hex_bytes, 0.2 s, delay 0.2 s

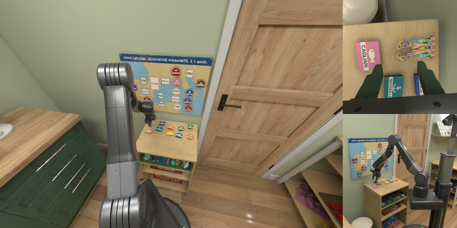R -171 664 688, -7 94 34, 19 -32 93, 52. Base. Head -40 40. Camera 742, 0 64 77, 100 0 0

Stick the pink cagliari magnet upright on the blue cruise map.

84172E88497B75884D876800800800800800
